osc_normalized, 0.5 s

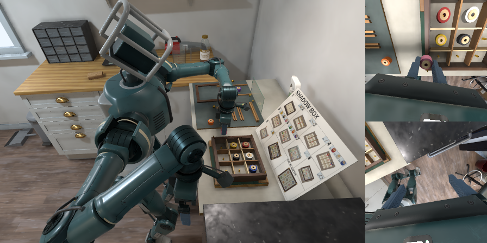R 299 -380 309, 0 0 -100, 0 -100 0, 110. L 387 91 114, -1 0 -100, -5 -100 0, 29. Base. Camera 355 -660 834, -16 73 -67, 98 17 -5

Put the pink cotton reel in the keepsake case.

[0.000, 0.000, 0.000, 0.000, 0.000, 0.000, -1.00, 0.290, -0.641, 0.002, 0.005, 0.000, 0.226, 1.00, 0.000, 0.000, 0.000]
